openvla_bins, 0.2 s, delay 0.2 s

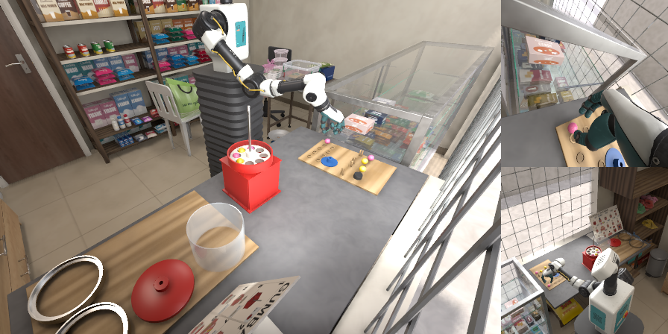R 362 -164 1033, 4 73 68, 100 1 -7, 33, tips 15 23 124, 24 71 126, 7 70 125, -10 41 66, -22 39 59. Base. Camera 584, -3 -79 -61

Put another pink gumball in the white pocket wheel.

128 138 136 128 128 128 87 128 128 128 128 128 128 128 128 128 128 128 128 128 128 128 128 128 128
